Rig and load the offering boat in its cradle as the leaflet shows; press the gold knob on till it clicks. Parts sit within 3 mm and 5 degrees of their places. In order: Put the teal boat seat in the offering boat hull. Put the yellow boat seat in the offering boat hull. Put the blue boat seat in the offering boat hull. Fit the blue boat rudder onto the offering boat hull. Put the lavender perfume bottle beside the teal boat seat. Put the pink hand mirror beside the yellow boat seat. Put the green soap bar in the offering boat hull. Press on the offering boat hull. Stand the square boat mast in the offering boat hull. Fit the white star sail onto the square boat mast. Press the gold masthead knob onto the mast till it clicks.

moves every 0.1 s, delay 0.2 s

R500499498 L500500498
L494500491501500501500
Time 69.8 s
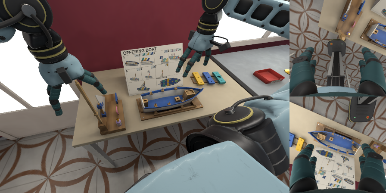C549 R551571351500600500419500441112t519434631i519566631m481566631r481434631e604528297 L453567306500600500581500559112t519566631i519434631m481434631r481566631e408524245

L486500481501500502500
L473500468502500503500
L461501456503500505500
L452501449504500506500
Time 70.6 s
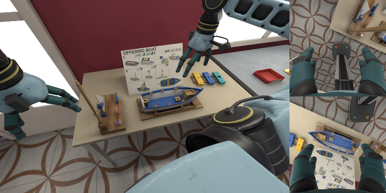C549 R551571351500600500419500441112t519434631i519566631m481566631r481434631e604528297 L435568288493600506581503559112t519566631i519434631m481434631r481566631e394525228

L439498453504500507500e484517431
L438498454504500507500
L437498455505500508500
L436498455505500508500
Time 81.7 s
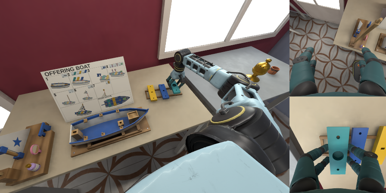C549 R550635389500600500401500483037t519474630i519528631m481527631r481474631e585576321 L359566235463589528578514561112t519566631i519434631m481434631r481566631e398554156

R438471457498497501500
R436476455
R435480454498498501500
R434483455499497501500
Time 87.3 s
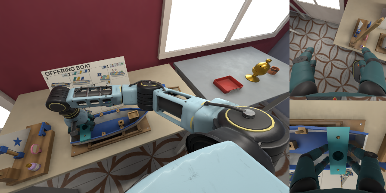C549 R429631311498600500406498466037t519474630i519527631m481527631r481474631e507579318 L360566236463589528578513561112t519566631i519434631m481434631r481566631e399554156

hold
hold
hold
hold
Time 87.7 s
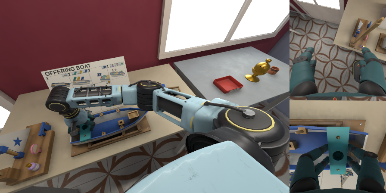C549 R429631311498600500406499466037t519474630i519527631m481527631r481474631e506579318 L360566236463589528578513561112t519566631i519434631m481434631r481566631e399554156

hold
Rt500514497i500476492m500476492r500522493
Rt500501500i500498500m500498500r500502500
Rt500498500i500502500m500502500r500498500
Rt500496500i500504500m500504500r500496500
Rt500495500i500505500m500505500r500494500
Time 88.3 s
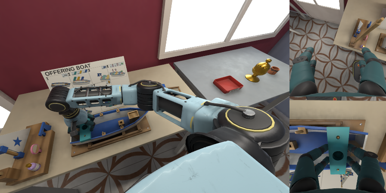C549 R429631311498600500406498466039t519473630i519528631m481528631r481473631e506579318 L360566236463589528578513561112t519566631i519434631m481434631r481566631e399554156

Rt500494501i500505500m500505500r500494500
Rt500496501i500503500m500503500r500496500
Rt500498500i500501500
R501494499m500503500
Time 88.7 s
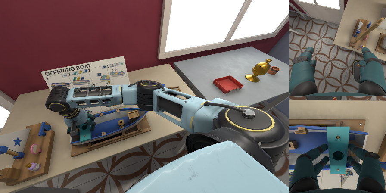C549 R429631311498600500406498466049t519468631i519533631m481532631r481468631e507579318 L360566236463589528578513561112t519566631i519434631m481434631r481566631e399554156

R501481499
R504467504t500497500i500503500m500505500r500497500
R511456512500501500500m500503500
R522456523499502501500
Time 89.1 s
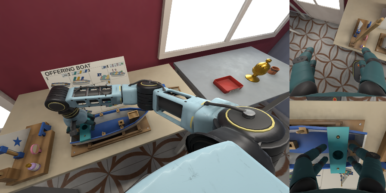C549 R429629311498600500406498466052t519466631i519534631m481534631r481466631e506578318 L360566236463589528578513561112t519566631i519434631m481434631r481566631e399554156

R535465535499503501500
R547478544499503501500
R554488549500504501500
R557496550
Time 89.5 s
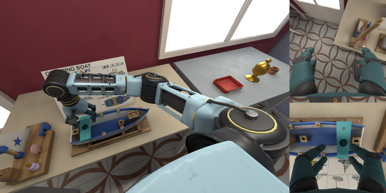C549 R434616317497600500405497468057t519463631i519537631m481537631r481464631e512574324 L360566236463589528578513561112t519566631i519434631m481434631r481566631e399554156

R559501549500504500500e555499519
R559504549
R560506548500504499500
R560507548
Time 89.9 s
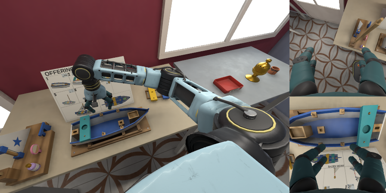C549 R451614333496600500404496471057t519463631i519537631m481537631r481463631e529575332 L360566235463589528578513561112t519566631i519434631m481434631r481566631e399554156

R559509547500504499500
R559510547
R559511547500503499500
R559512547500504499500
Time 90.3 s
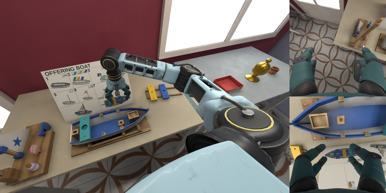C549 R470616349496600500403496475057t519463631i519537631m481537631r481463631e546574334 L359566235463589528578513561112t519566631i519434631m481434631r481566631e398554156

R559513546
R559515546500504498500
R558517546
R556520544501504498500
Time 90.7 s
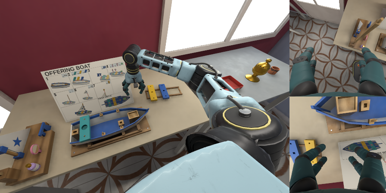C549 R488620364496600499402496479057t519463631i519537631m481537631r481463631e560573333 L359566235463589528578513561112t519566631i519434631m481434631r481566631e398554156

R553524542501504498500
R545527535e509499498
R533530526501502498500
R520529516
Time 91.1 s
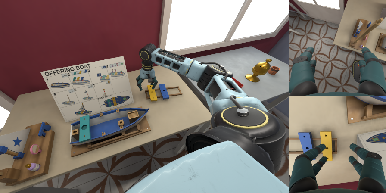C549 R506626379498600499402498483057t519463631i519537631m481537631r481463631e568572331 L359566235463589528578513561112t519566631i519434631m481434631r481566631e398554156

R509525507501501499500
R504518502
R501510500
hold
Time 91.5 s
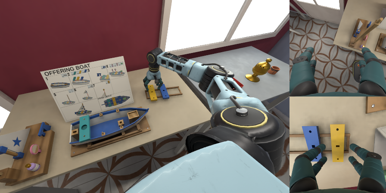C549 R515635386500600499401500484057t519463631i519537631m481537631r481463631e568573331 L359566235463589528578513561112t519566631i519434631m481434631r481566631e398554156

hold
hold
R501500499
hold
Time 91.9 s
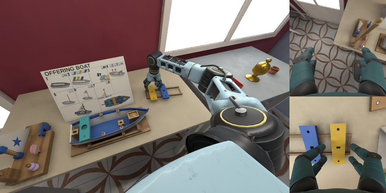C549 R515638386500600500401500485057t519463631i519537631m481537631r481463631e568574331 L359566235463589528578513561112t519566631i519434631m481434631r481566631e398554156

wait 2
R499508499
R498516499
R498523499500499500500
R499525499
R500521499
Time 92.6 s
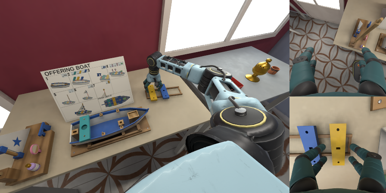C549 R515640386500600500401500485057t519463631i519537631m481537631r481463631e567575331 L359566235463589528578513561112t519566631i519434631m481434631r481566631e398554156

R501516499t500505500i500495500m500495500r500505500
R501509499
Rt500505500i500495500m500495500r500505500
Rt500505500i500495500m500495500r500505500
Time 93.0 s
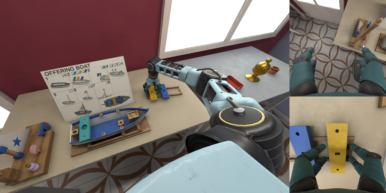C549 R514648386500600500401500484056t519464631i519536631m481536631r481464631e565578330 L359566235463589528578513561112t519566631i519434631m481434631r481566631e398554156

Rt500505500i500495500m500495500r500505500
Rt500505500i500495500m500495500r500505500
Rt500505500i500495500m500495500r500505500
Rt500501500i500499500m500498500r500501500
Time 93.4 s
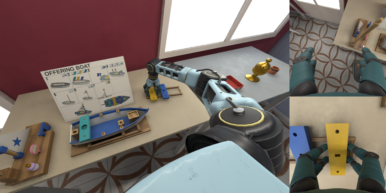C549 R514649386500600500401500484044t519471631i519530631m481530631r481470631e565578330 L359566235463589528578513561112t519566631i519434631m481434631r481566631e398554156

Rt500510497i500483495m500483495r500516496
Rt500520493i500468488m500469488r500530489
R500497499t500527489i500459480m500460480r500540481
R500485499i500461481m500461481
R499469498t500525490r500538482
R491455488500499500500i500461481
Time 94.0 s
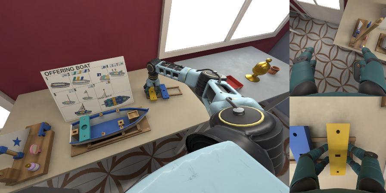C549 R514649386500600500401500484038t519474630i519528631m481527631r481473631e565578330 L359566235463589528578513561112t519566631i519434631m481434631r481566631e398554156

R481446477499498501500
R470448464499497500500
R462452455499497500500e497489504
R455460449499497500500
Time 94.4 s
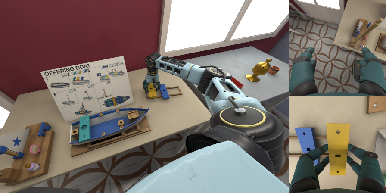C549 R512637383500600500401500483037t519474630i519528631m481527631r481474631e568574331 L359566235463589528578513561112t519566631i519434631m481434631r481566631e398554156

R451465446499497500500
R449471445499496500500
R447474445499496500500
R445477444499496501500
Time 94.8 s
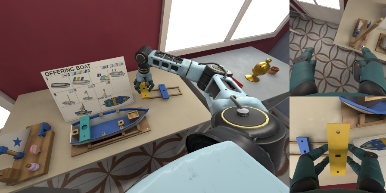C549 R498623368500600500402500480037t519474630i519528631m481527631r481474631e566572332 L359566235463589528578513561112t519566631i519434631m481434631r481566631e398554156

R444480444499496501500
R443484444499496500500
R443487444499496500500e447497502
R442491445500496500500e445491500
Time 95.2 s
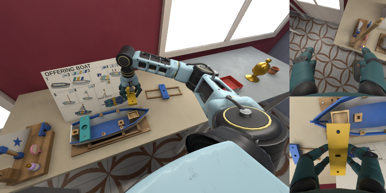C549 R481616351500600499403499476037t519474630i519528631m481527631r481474631e554574334 L359566235463589528578513561112t519566631i519434631m481434631r481566631e398554156

R443495445500496501500e444492496
R446504447500496501500
R451512450500496501500
R464521461
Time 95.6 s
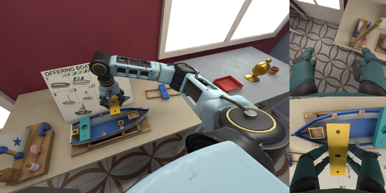C549 R462612333500600499404500471037t519474630i519528631m481527631r481474631e537573334 L359566235463589528578513561112t519566631i519434631m481434631r481566631e399554156

R478527473501498501500
R491527485
R497522493500499501500
R501515498
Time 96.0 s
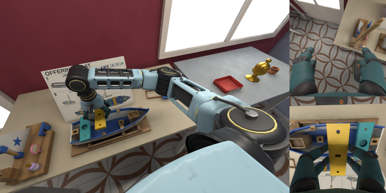C549 R448618320501600500405500468037t519474630i519528631m481527631r481474631e523575330 L360566235463589528578513561112t519566631i519434631m481434631r481566631e399554156

hold
R501503499
hold
hold
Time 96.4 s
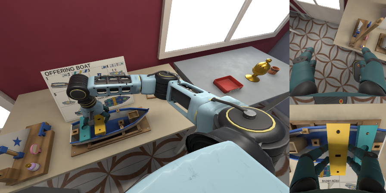C549 R447624318500600500405500467037t519474630i519528631m481527631r481474631e522577329 L360566236463589528578513561112t519566631i519434631m481434631r481566631e398554156

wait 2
R502501500
R503503500500499500500
R503505500501498501500
R503506500
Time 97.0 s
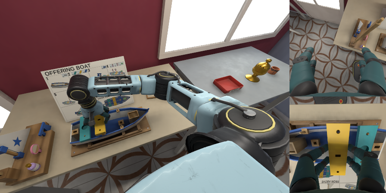C549 R447624318500600500405500467037t519474630i519528631m481527631r481474631e523577329 L360566235463589528578513561112t519566631i519434631m481434631r481566631e399554156

R503506500
R503507500
R502507500
R502507499
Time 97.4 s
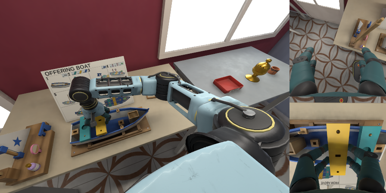C549 R447626318499600501406499466037t519474630i519528631m481527631r481474631e524578329 L360566235463589528578513561112t519566631i519434631m481434631r481566631e399554156

R501507499
R501507499
R501507500
R501507500
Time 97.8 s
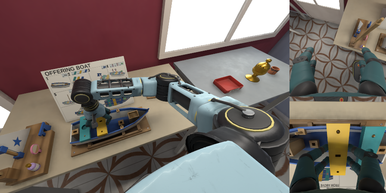C549 R448629318499600501406499466037t519474630i519528631m481527631r481474631e524579328 L360566235463589528578513561112t519566631i519434631m481434631r481566631e399554156

R501507500
R502507500
R502506500
R501500500
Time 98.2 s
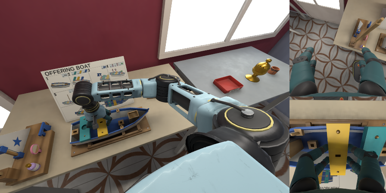C549 R447631318499600501406499466037t519474630i519527631m481527631r481474631e524580328 L360566235463589528578513561112t519566631i519434631m481434631r481566631e398554156

R501499500
hold
hold
hold
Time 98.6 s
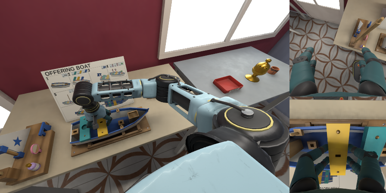C549 R447631318499600501406499466037t519474630i519527631m481527631r481474631e524580328 L359566236463589528578513561112t519566631i519434631m481434631r481566631e398554156

hold
Rt500522493i500464484m500464484r500535484
Rt500510497i500483495m500483495r500517495
Rt500499500i500501500m500501500r500499500
Rt500498500i500503500m500503500r500497500
Rt500496500i500504500m500504500r500496500
Rt500494500i500505500m500505500r500494500
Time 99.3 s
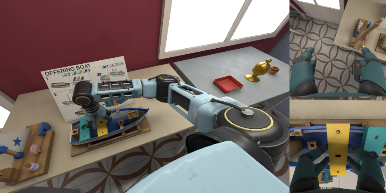C549 R447631318499600501406499466040t519473630i519529631m481529631r481472631e524580328 L360566236463589528578513561112t519566631i519434631m481434631r481566631e399554156

Rt500494501
Rt500497501i500502500
Rt500499501m500501500
R502490499
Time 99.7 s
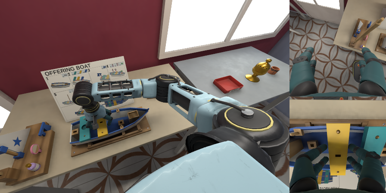C549 R447631318499600501406499466051t519467631i519534631m481533631r481467631e524580328 L360566235463589528578513561112t519566631i519434631m481434631r481566631e399554156

R502476499t500498500i500502500m500502500r500498500
R504463502500507500500t500497500i500503500m500503500r500497500
R508455505499516500500
R516456512499527499500e508484509
